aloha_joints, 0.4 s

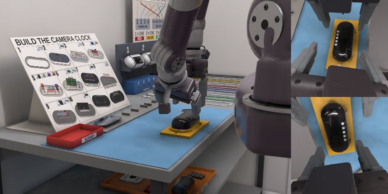R joints 22 15 28 120 1 17 -107, 328 -299 860, 0 0 -100, 99 -10 0, 70. L joints -44 10 72 68 105 29 -154, 335 -221 861, 8 -72 -69, -97 10 -21, 94. Torso joints 662. Base. Camera 71 734 1089, 35 -92 -20, -93 -35 0
[-0.769, 0.172, 1.251, 1.184, 1.836, 0.501, -2.690, 1.00, 0.390, 0.260, 0.484, 2.095, 0.009, 0.300, -1.868, 0.74, 0.662, 0.000, 0.000, 0.000]

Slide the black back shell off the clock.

[-0.769, 0.154, 1.238, 1.207, 1.822, 0.499, -2.673, 1.00, 0.392, 0.235, 0.486, 2.093, 0.008, 0.325, -1.869, 0.74, 0.637, 0.000, 0.000, 0.000]
